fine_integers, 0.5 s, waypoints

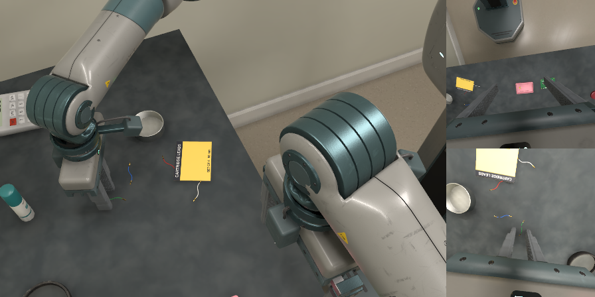R 760 -126 13, -1 0 -100, 38 92 0, 27. L 553 168 191, 0 0 -100, 0 100 0, 128. Camera 711 316 749, -21 -51 -83, -92 40 -1
75969,-12583,1277,-6076,-30758,12,2690,55266,16777,19108,13,-31396,-4,12800

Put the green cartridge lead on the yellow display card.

75961,-12595,1207,-6081,-30758,9,2690,55239,16779,19121,13,-31406,-10,12800
